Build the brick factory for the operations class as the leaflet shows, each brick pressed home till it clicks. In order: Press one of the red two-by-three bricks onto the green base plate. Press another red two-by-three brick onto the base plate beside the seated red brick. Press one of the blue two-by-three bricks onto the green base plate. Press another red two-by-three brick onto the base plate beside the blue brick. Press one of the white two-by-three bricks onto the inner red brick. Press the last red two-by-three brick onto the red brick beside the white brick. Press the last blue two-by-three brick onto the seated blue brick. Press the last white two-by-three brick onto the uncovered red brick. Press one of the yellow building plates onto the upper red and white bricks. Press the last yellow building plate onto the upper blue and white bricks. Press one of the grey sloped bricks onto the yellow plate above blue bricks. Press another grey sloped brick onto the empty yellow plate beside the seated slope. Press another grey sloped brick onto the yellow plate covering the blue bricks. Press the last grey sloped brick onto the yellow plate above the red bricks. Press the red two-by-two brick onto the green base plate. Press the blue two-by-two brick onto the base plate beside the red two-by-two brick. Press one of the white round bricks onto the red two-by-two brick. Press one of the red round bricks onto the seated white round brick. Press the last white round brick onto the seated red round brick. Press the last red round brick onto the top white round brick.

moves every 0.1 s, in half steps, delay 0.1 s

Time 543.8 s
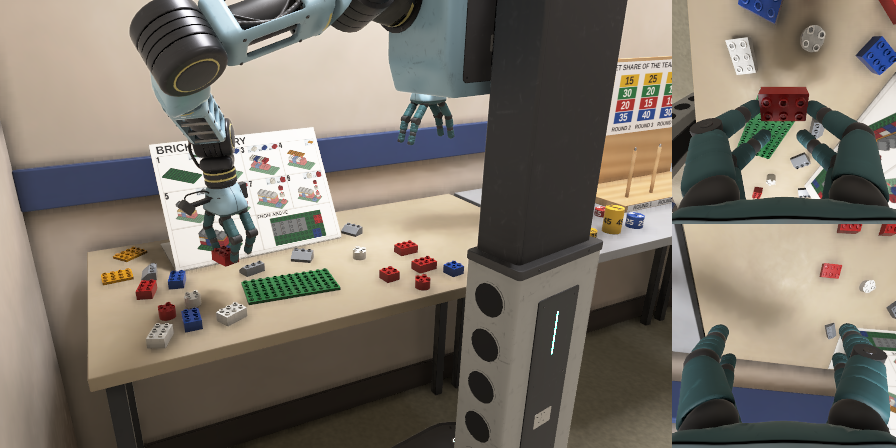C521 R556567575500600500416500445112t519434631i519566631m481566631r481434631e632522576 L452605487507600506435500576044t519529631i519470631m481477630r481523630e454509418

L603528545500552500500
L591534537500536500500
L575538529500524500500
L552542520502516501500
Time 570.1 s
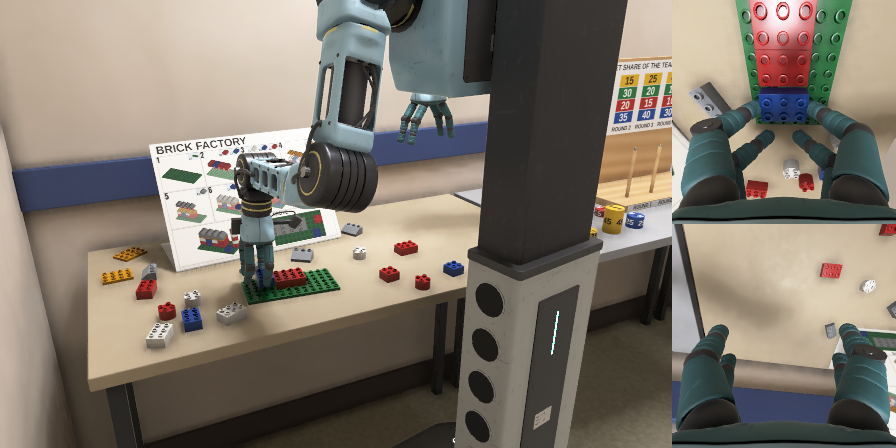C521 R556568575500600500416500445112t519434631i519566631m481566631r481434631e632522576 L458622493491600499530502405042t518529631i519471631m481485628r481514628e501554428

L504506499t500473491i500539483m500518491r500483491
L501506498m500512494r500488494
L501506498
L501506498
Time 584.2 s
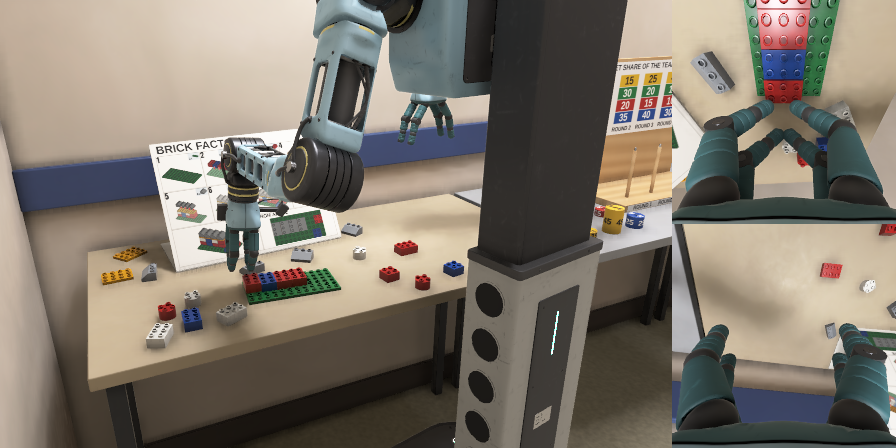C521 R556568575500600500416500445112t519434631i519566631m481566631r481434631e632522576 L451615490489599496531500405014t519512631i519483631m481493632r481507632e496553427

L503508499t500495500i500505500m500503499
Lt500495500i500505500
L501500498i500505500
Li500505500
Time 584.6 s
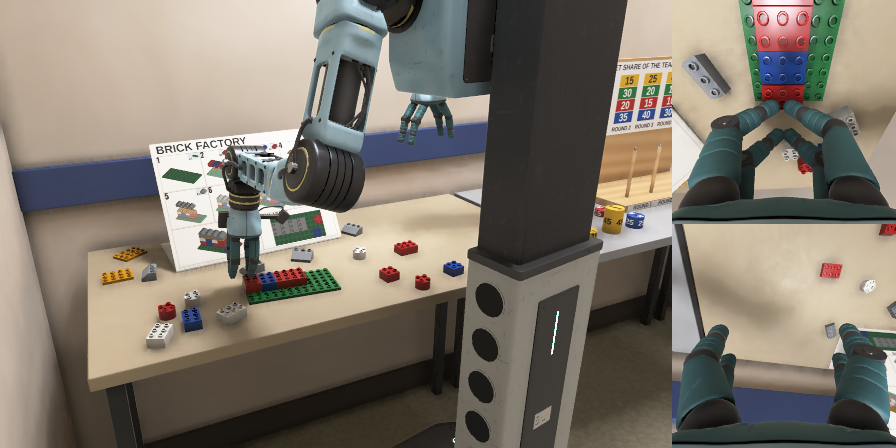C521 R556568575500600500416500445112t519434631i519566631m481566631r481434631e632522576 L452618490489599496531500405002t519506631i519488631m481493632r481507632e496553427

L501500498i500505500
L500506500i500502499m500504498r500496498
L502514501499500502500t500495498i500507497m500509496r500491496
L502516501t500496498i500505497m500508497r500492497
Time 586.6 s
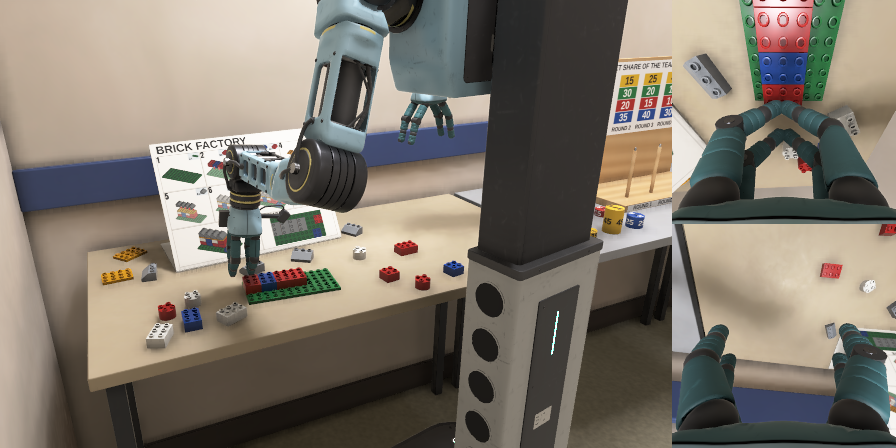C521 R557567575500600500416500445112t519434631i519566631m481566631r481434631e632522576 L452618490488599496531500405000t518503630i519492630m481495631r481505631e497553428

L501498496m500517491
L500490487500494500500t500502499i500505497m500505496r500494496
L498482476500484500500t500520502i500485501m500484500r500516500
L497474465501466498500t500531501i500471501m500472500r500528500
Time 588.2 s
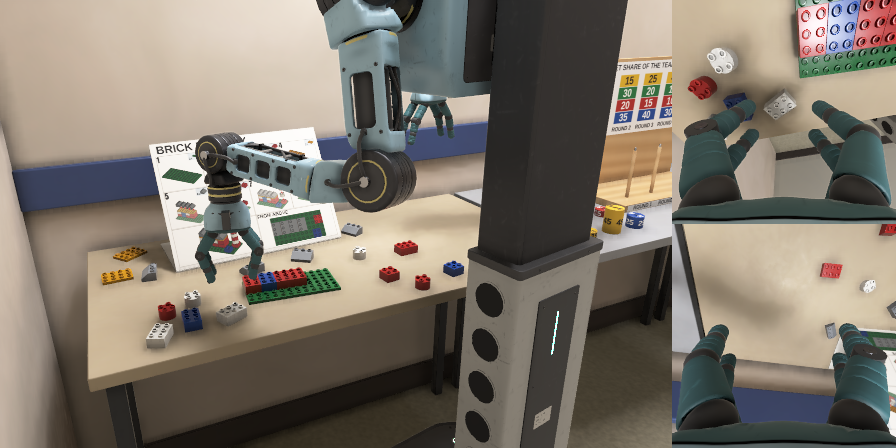C521 R556568575500600500416500445112t519434631i519566631m481566631r481434631e632522576 L451609470503600491597500524058t519537631i519463631m481463631r481537631e518558439

L512522464500426500500
L511530468499440502500
L510538472499452502500
L507538479499466502500
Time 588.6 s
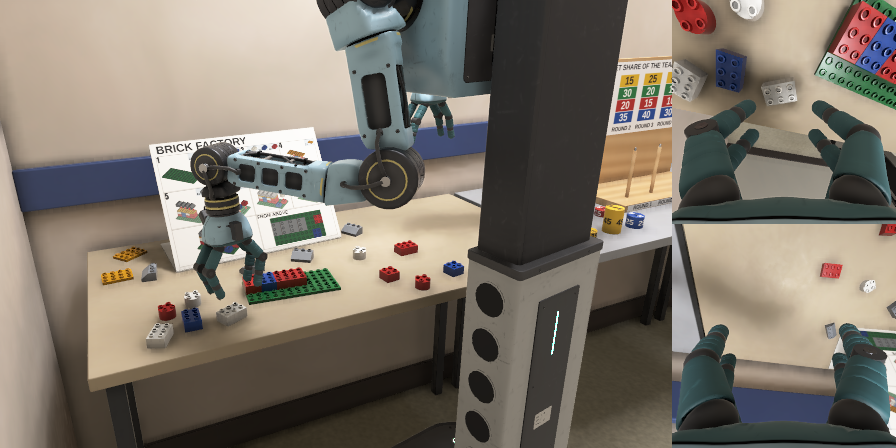C521 R556568575500600500416500445112t519434631i519566631m481566631r481434631e632522576 L453613463507600494575499566058t519537631i519463631m481463631r481537631e523558446

L504532489499480502500
L501520496
L501510498500498500500
hold
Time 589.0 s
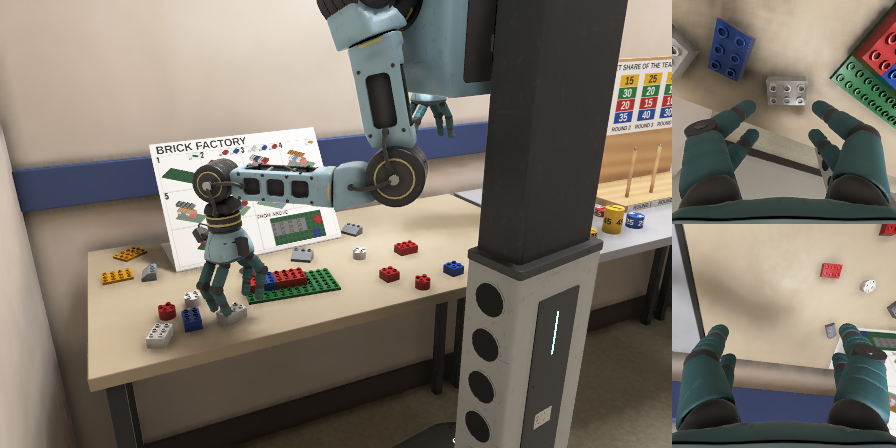C521 R556568575500600500416500445112t519434631i519566631m481566631r481434631e632522576 L454619461507600494563500578058t519537631i519463631m481463631r481537631e525558448

hold
hold
L501510504
L499520508500502500500
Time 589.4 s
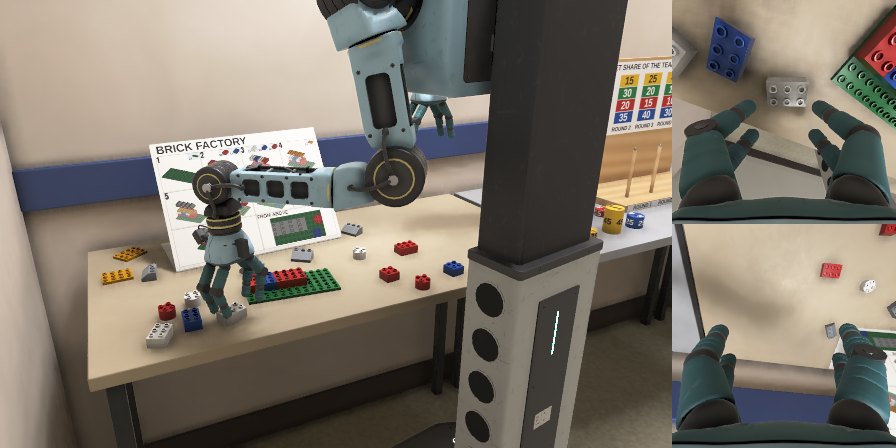C521 R556568575500600500416500445112t519434631i519566631m481566631r481434631e632522576 L454620461507600494563500578058t519537631i519463631m481463631r481537631e525558448

L499528508
L499530502
L501526498
L501518498
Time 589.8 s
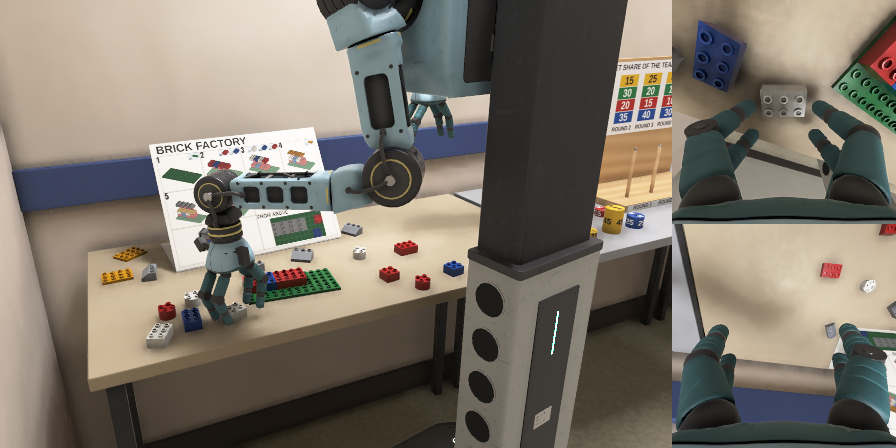C521 R556568575500600500416500445112t519434631i519566631m481566631r481434631e632522576 L454625462507600494564500577058t519537631i519463631m481463631r481537631e524558449

hold
hold
hold
Lt500495500i500505500m500505500r500495500
hold
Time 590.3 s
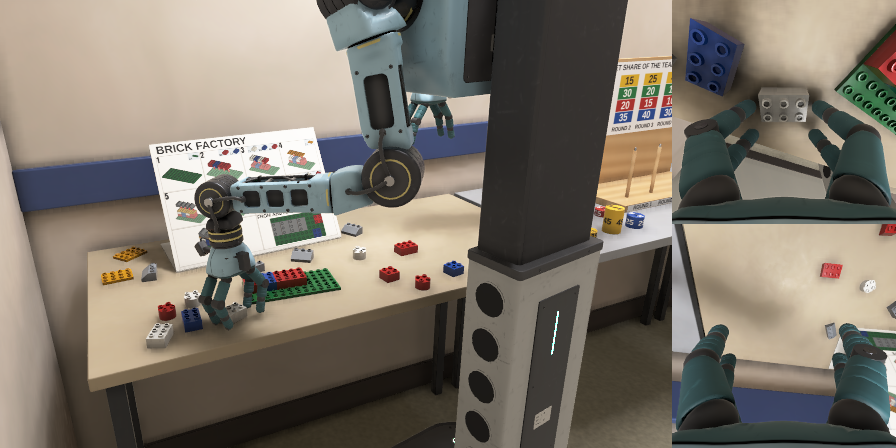C521 R556568575500600500416500445112t519434631i519566631m481566631r481434631e632522576 L454626462507600494564500577057t519537631i519463631m481463631r481537631e523558449

Lt500495500i500505500m500505500
Lt500495500i500505500m500505500r500495500
Lt500499500i500502500m500502500r500497500
Lt500495499i500508498m500508499r500492498
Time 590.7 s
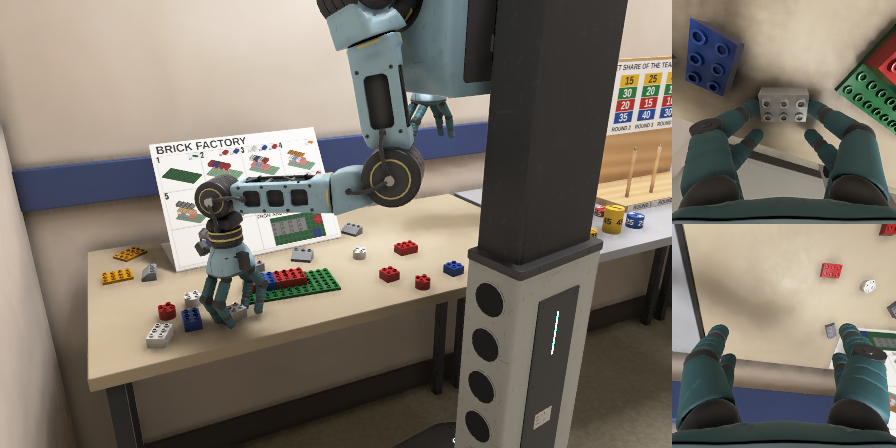C521 R556568575500600500416500445112t519434631i519566631m481566631r481434631e632522576 L454626462507600494564500577046t519530631i519468631m481469631r481531632e523558449

L501498498
L501494498t500495499i500508499m500507499r500493499
L501486498t500494499
L501476498
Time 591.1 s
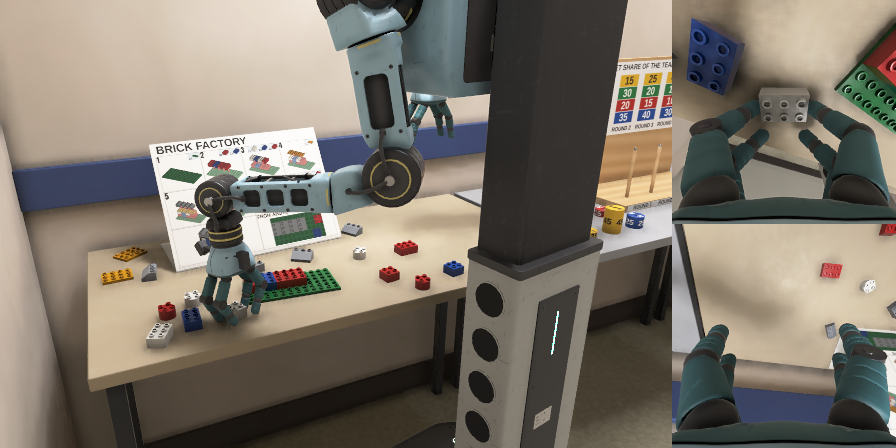C521 R556568575500600500416500445112t519434631i519566631m481566631r481434631e632522576 L454626462507600494564500577044t519530631i519470631m481476630r481524630e523558449

L501468498
L501464498
L501470498
hold
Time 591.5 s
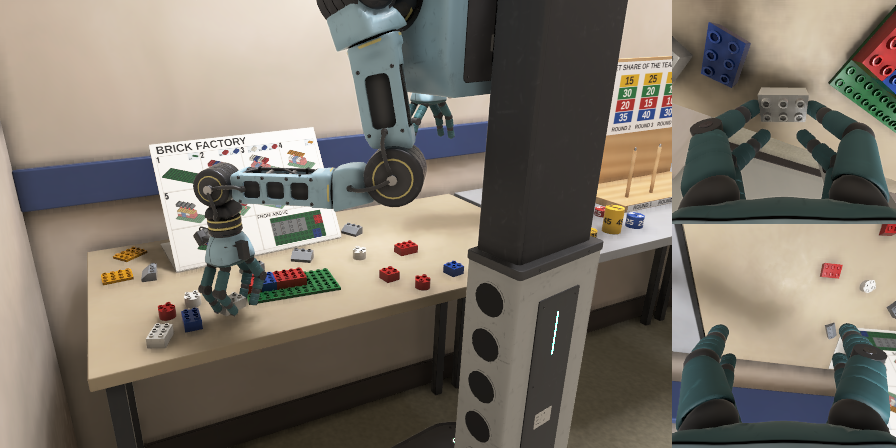C521 R556568575500600500416500445112t519434631i519566631m481566631r481434631e632522576 L454620462507600494564500577044t519529631i519469631m481477630r481523630e524558449

hold
L500498500
hold
hold
L503488503500506500500
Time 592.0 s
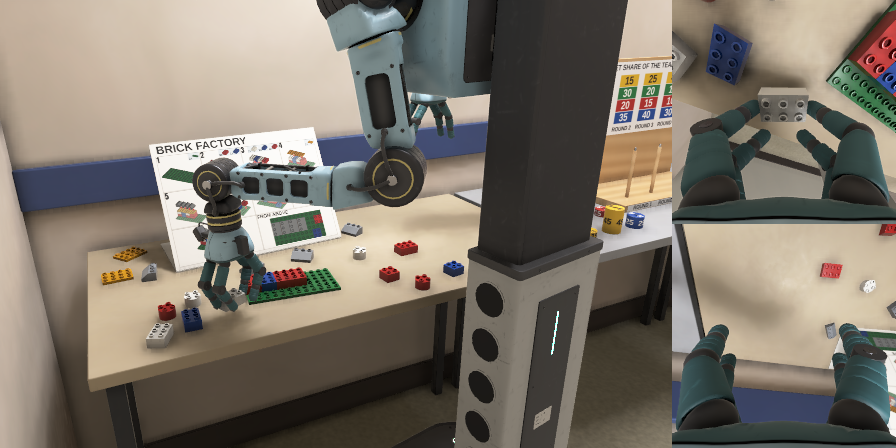C521 R556568575500600500416500445112t519434631i519566631m481566631r481434631e632522576 L454619462507600494564500577044t519529631i519469631m481477630r481523630e524558449

L507474511500514500500
L511456523500532500500
L514448534500548500500
L516446541500568500500
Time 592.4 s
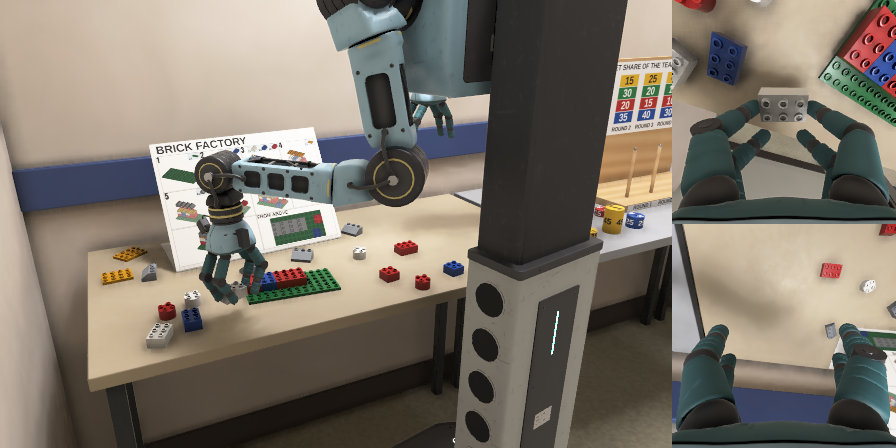C521 R556568575500600500416500445112t519434631i519566631m481566631r481434631e632522576 L455615464506600494570500571044t519529631i519469631m481477630r481523630e525558448

L515452543500584500500e486498455
L514462545500596500500
L515472543501602498500
L515480543501606498500
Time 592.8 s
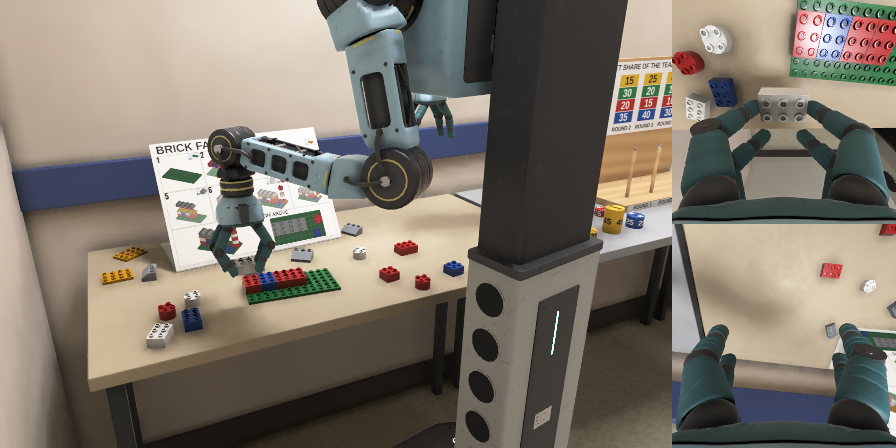C521 R557568575500600500416500445112t519434631i519566631m481566631r481434631e632522576 L457606472502600491595501531044t519529631i519469631m481477630r481523630e523557441

L513486542501606498500
L515492543501606498500
L517498544501604498500
L518506546500602500500
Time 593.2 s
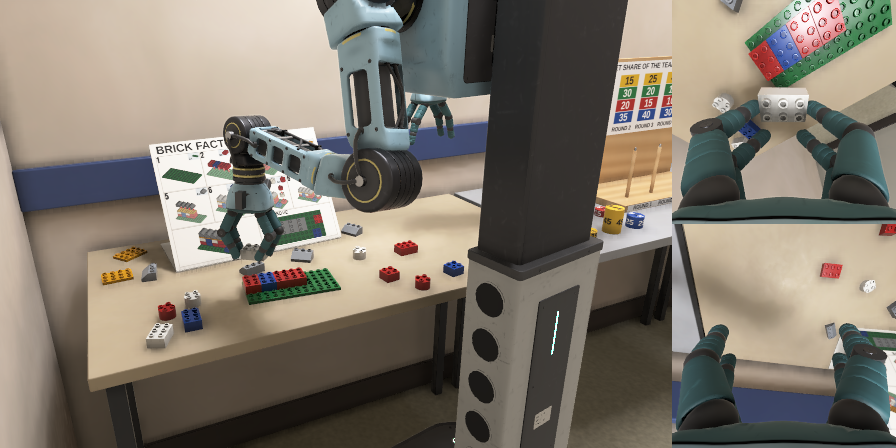C521 R556568575500600500416500445112t519434631i519566631m481566631r481434631e632522576 L460603480496600491594500467044t519529631i519469631m481477630r481523630e516556432

L520514547502598501500
L524526548503588499500
L526536547501576498500
L523546537501558498500
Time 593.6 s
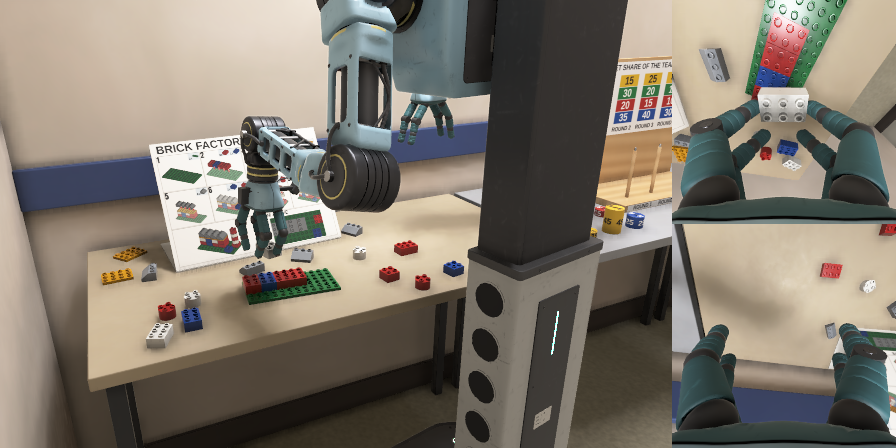C521 R556568575500600500416500445112t519434631i519566631m481566631r481434631e632522576 L463605489492599494558500418044t519529631i519469631m481477630r481523630e508554427

L520550528502542501500
L512548515503524499500
L506538506
L500524500
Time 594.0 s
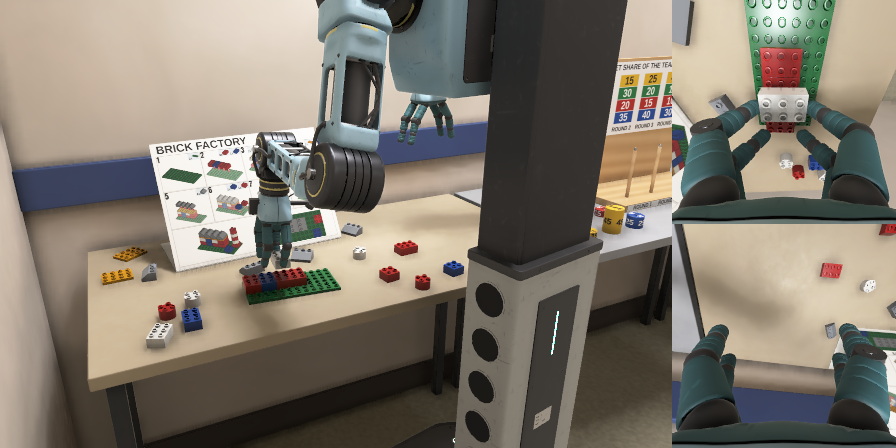C521 R556568575500600500416500445112t519434631i519566631m481566631r481434631e632522576 L467614495491599497531500405044t519529631i519469631m481477630r481523630e503554427

hold
L501502498
hold
hold
L500502500t500490498i500518495m500509497r500492497
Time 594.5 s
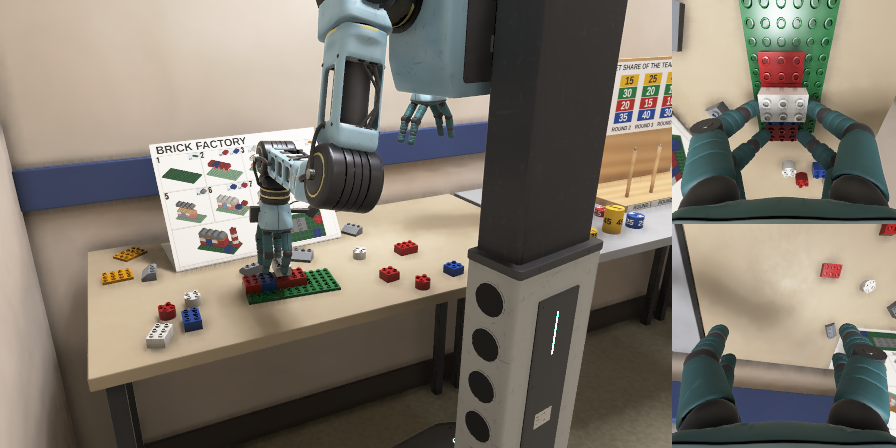C521 R556568575500600500416500445112t519434631i519566631m481566631r481434631e632522576 L467617495491600497530500405044t519529631i519469631m481477630r481523630e503554427

L501504503t500482495i500529490m500520492r500480492
L501506503t500476492i500537485m500527488r500473488
L500506500m500520491r500480490
L501506498t500474491i500539483m500512494r500488494
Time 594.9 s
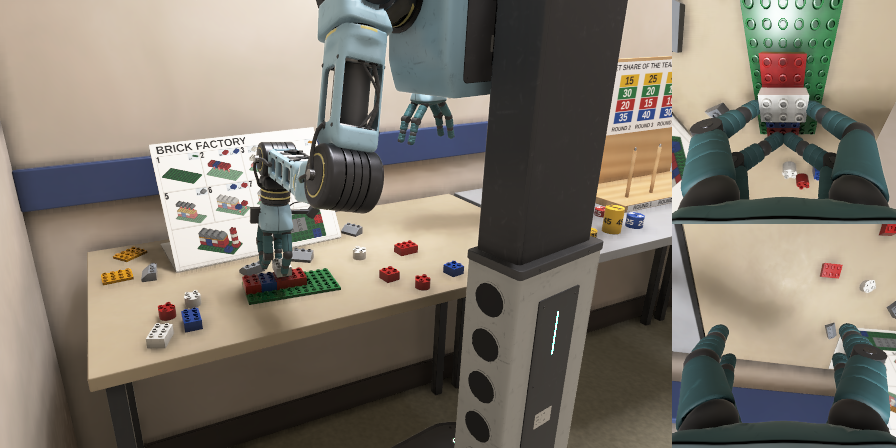C521 R556568575500600500416500445112t519434631i519566631m481566631r481434631e632522576 L467618495491600497530500405041t519528630i519471631m481494624r481506624e503554428

L501504498m500511495
L501506498
L501506498
L501508498
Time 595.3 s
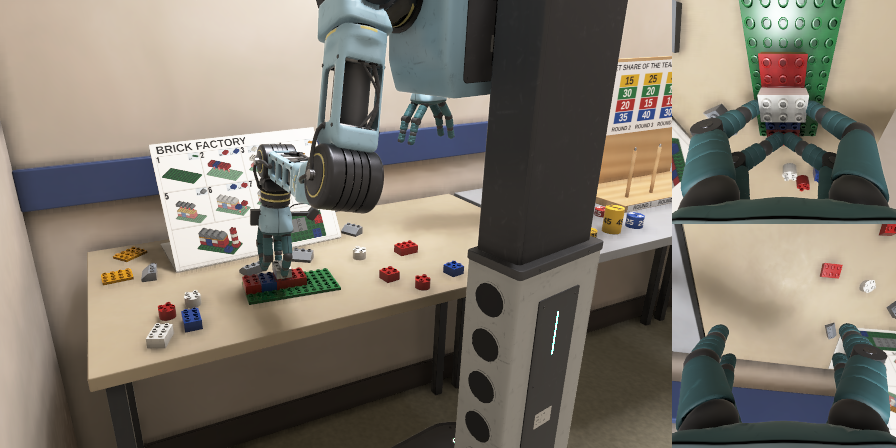C521 R556568575500600500416500445112t519434631i519566631m481566631r481434631e632522576 L467619495491600497530500405041t519528630i519471631m481495624r481506624e503554428

L501510498
L501512498
L501516498
L501522498
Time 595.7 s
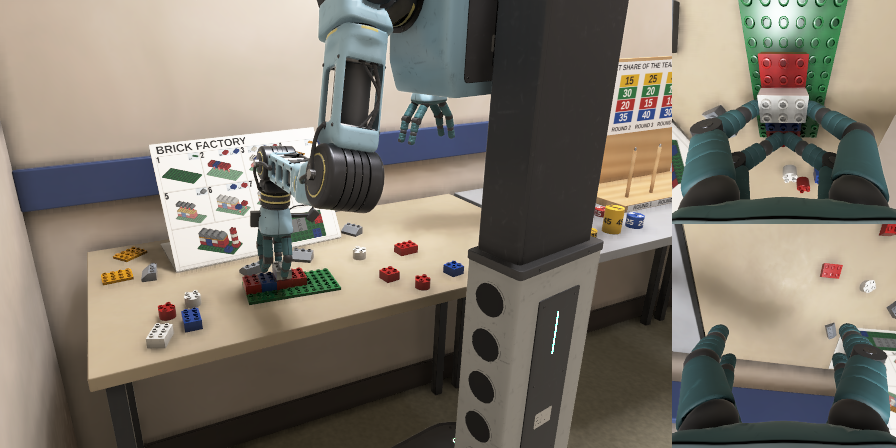C521 R557568575500600500416500445112t519434631i519566631m481566631r481434631e632522576 L467620495491600498530500405041t518527630i519470631m481495624r481506624e503554428

L501526496
hold
hold
hold
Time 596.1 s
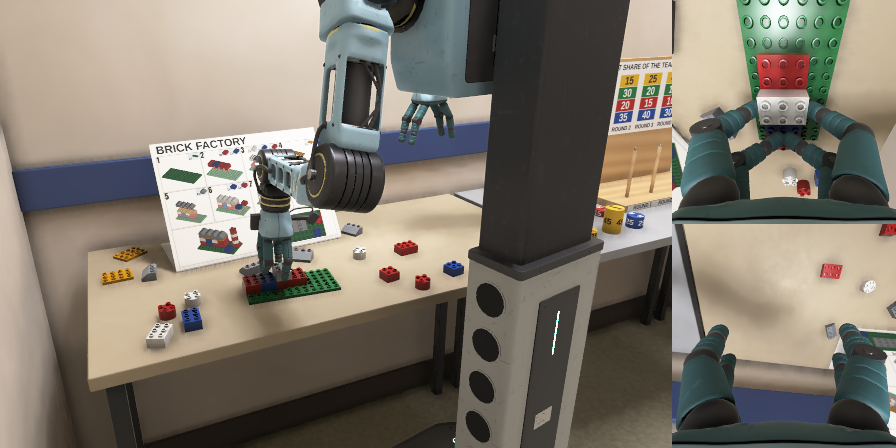C521 R557568575500600500416500445112t519434631i519566631m481566631r481434631e632522576 L467621495491600498530501405041t518527630i519470631m481495624r481506624e503554428

L501508498t500480495i500531490m500508496r500491496
L501500498t500493499i500511498m500503499r500497499
L501498498t500501500i500499500m500499500r500501500
L501496498t500503500i500497500m500497500r500503500
L501494498499498502500t500504500i500495500m500495500r500505500
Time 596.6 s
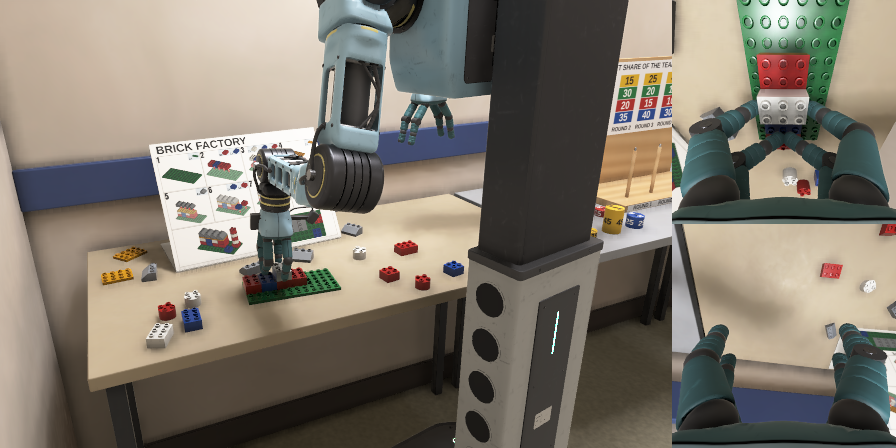C521 R556568575500600500416500445112t519434631i519566631m481566631r481434631e632522576 L467621495492600498530500405043t518529630i519469631m481494625r481507625e503555428

L501490496t500511500i500490500m500478504r500521504
L501480496i500492500m500476505r500524505
L503470499t500503501i500498501m500480505r500520505
L506456502500502500500i500502500m500487502r500513502
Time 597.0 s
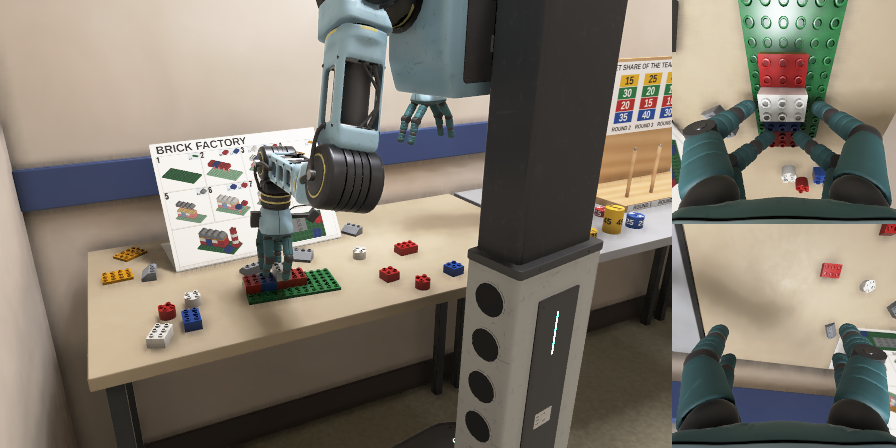C521 R556568575500600500416500445112t519434631i519566631m481566631r481434631e632522576 L467619495491600497531500405061t518538630i519461631m481477628r481523628e504554428

L512448508500506500500m500492501r500508501
L529446520500510500500
L548452533500514500500
L570460549500522500500
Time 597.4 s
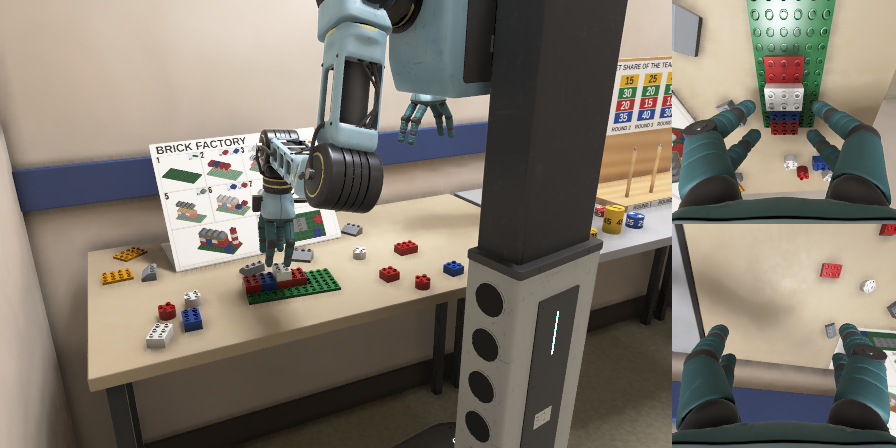C521 R556568575500600500416500445112t519434631i519566631m481566631r481434631e632522576 L469611497491600498528500404058t518537631i519463631m481465631r481535631e503554427

L586466558500530500500
L598472567500544500500
L604478569501556498500
L606486567501570498500
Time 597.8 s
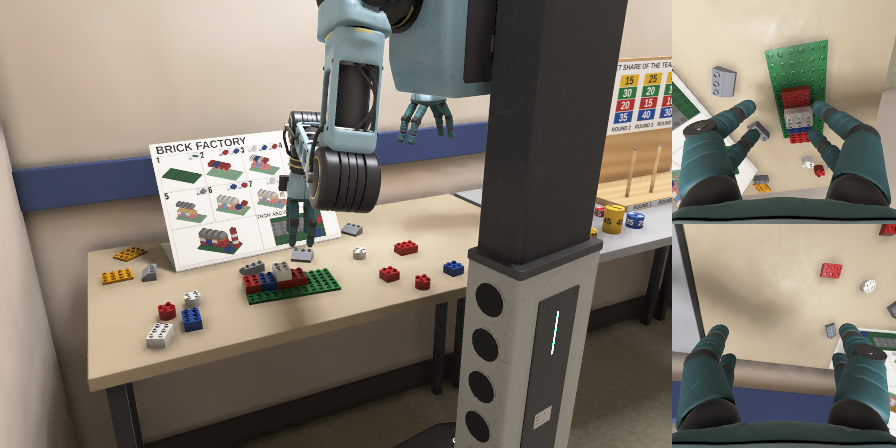C521 R557568575500600500416500445112t519434631i519566631m481566631r481434631e632522576 L485604508490599499507500400058t518537631i519463631m481464631r481536631e503557435

L609494566501578498500
L607502565499586497500
L606510567499588497500
L605516569501586498500
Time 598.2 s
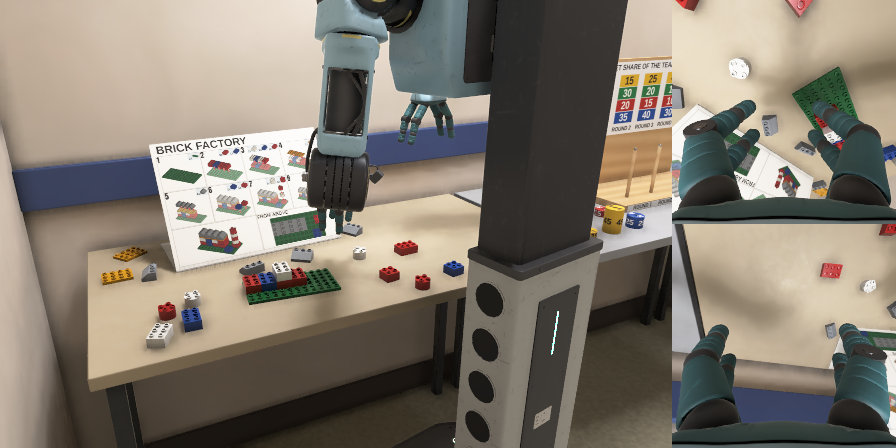C521 R557568575500600500416500445112t519434631i519566631m481566631r481434631e632522576 L504603521491600503460499409058t518537631i519463631m481464631r481536631e500559445

L605520569501580498500
L604524569501568498500
L602528566501556498500
L593534561501542496500
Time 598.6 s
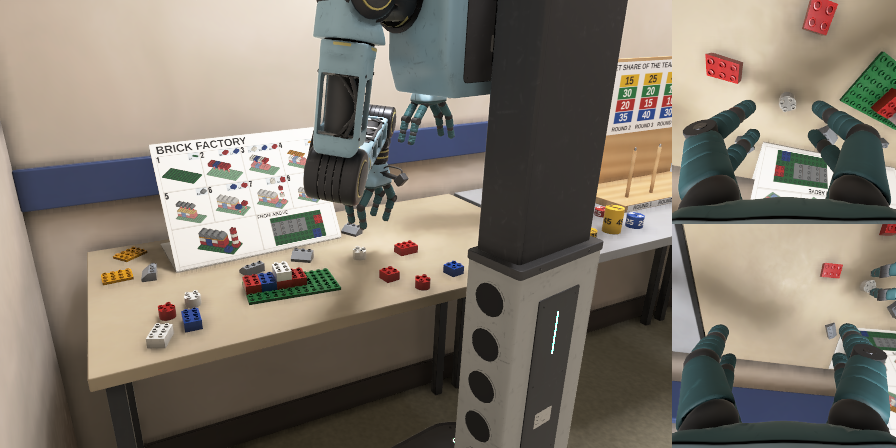C521 R557568575500600500416500445112t519434631i519566631m481566631r481434631e632522576 L521606532493600506425499433058t518537631i519463631m481464631r481536631e501560456

L581538553501530496500
L564544543501520496500
L547546531501514498500
L528542518
